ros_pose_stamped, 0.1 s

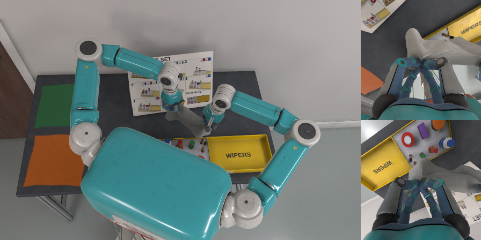R 371 -57 1079, -1 13 -99, 70 71 9, 0, tips 0 -9 120, 5 0 118, 0 4 117, -7 0 119. L 376 100 1080, 0 -14 -99, 71 -70 10, 5, tips 0 10 120, 9 0 120, 0 -9 120, -5 0 118. Base. Camera -254 -107 2167, 47 13 -87, 39 -92 8
right_pose: {position: {x: 0.3714, y: -0.0570, z: 1.0795}, orientation: {x: -0.377, y: -0.924, z: -0.059, w: 0.028}}
right_gripper: {position: 0.0000}
right_thumb: {thumb_x: 0.0000, thumb_y: -0.0094, thumb_z: 0.1198}
right_index: {index_x: 0.0054, index_y: 0.0000, index_z: 0.1183}
right_middle: {middle_x: 0.0000, middle_y: 0.0036, middle_z: 0.1174}
right_ring: {ring_x: -0.0067, ring_y: 0.0000, ring_z: 0.1194}
left_pose: {position: {x: 0.3758, y: 0.1003, z: 1.0795}, orientation: {x: 0.921, y: 0.383, z: -0.029, w: 0.065}}
left_gripper: {position: 0.0049}
left_thumb: {thumb_x: 0.0000, thumb_y: 0.0096, thumb_z: 0.1200}
left_index: {index_x: 0.0095, index_y: 0.0000, index_z: 0.1197}
left_middle: {middle_x: 0.0000, middle_y: -0.0087, middle_z: 0.1200}
left_ring: {ring_x: -0.0052, ring_y: 0.0000, ring_z: 0.1183}
base: {forward: 0.0000, left: 0.0000, turn_left: 0.000}

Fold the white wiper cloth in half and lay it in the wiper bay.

right_pose: {position: {x: 0.3725, y: -0.0568, z: 1.0791}, orientation: {x: -0.377, y: -0.924, z: -0.059, w: 0.028}}
right_thumb: {thumb_x: 0.0000, thumb_y: 0.0165, thumb_z: 0.0987}
right_index: {index_x: -0.0265, index_y: 0.0000, index_z: 0.0858}
right_middle: {middle_x: 0.0000, middle_y: -0.0254, middle_z: 0.0873}
right_ring: {ring_x: 0.0270, ring_y: 0.0000, ring_z: 0.0846}
left_pose: {position: {x: 0.3772, y: 0.1003, z: 1.0791}, orientation: {x: 0.921, y: 0.383, z: -0.030, w: 0.065}}
left_gripper: {position: 0.0000}
left_thumb: {thumb_x: 0.0000, thumb_y: -0.0052, thumb_z: 0.1100}
left_index: {index_x: -0.0145, index_y: 0.0000, index_z: 0.1035}
left_middle: {middle_x: 0.0000, middle_y: 0.0141, middle_z: 0.1035}
left_ring: {ring_x: 0.0142, ring_y: 0.0000, ring_z: 0.1042}
base: {forward: 0.0046, left: 0.0027, turn_left: -0.057}
